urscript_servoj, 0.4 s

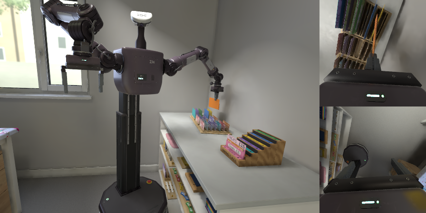R joints 17 135 -8 130 -68 41 127, 318 -382 1135, 0 0 -100, 0 -100 0, 110. L joints -20 120 -92 63 37 52 -79, 90 800 1005, 0 0 -100, 32 95 0, 0. Torso joints 760. Base. Camera 970 -498 1198, -79 58 -19, 58 81 4
servoj([0.3018, 2.3638, -0.1467, 2.2633, -1.1899, 0.7069, 2.2183]) # right
rq_move(0) # right
servoj([-0.3534, 2.0983, -1.6064, 1.0946, 0.6423, 0.8995, -1.3840]) # left
rq_move(255) # left
set_torso([0.760])
set_base([0.000, 0.000, 0.0000])

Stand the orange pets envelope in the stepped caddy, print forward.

servoj([0.3041, 2.3641, -0.1468, 2.2644, -1.1905, 0.7083, 2.2185]) # right
servoj([-0.3808, 2.2528, -1.4757, 1.3396, 0.4726, 0.8397, -1.1685]) # left
set_base([0.000, 0.000, 0.0002])
